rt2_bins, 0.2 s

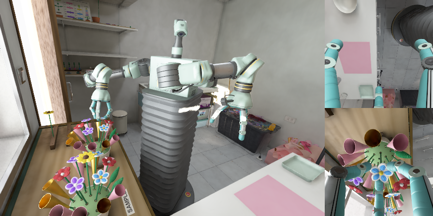R 424 -218 233, 25 12 -96, -20 98 7, 35, tips 0 -25 145, 22 13 145, -22 13 145. L 254 401 325, 0 0 -100, 0 -100 0, 142, tips 0 82 147, 71 -41 147, -71 -41 147. Base. Camera 885 423 591, -81 -46 -36, -52 85 8

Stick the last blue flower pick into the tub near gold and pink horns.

0 127 127 131 128 128 128 187 128 124 129 134 131 129 122 131 129 128 128 128 128 128 128 0 128 128 128 128 128 128 128 128 128 128 128 128
